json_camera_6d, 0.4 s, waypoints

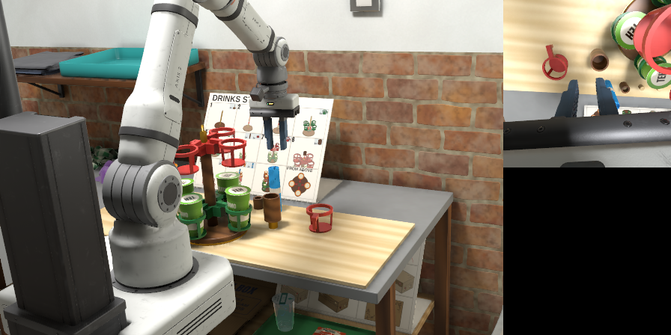R 61 -57 1626, 7 94 32, -93 -5 37, 23. Camera 714, -8 -94 -32
{"arm": {"position": [0.061, -0.057, 1.626], "rotation": [-0.366, 0.325, -0.872, -0.928, -0.053, 0.370], "gripper": 0.023}}

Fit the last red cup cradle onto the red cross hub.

{"arm": {"position": [0.143, 0.052, 1.613], "rotation": [-0.322, 0.334, -0.886, -0.943, -0.032, 0.331], "gripper": 0.023}}
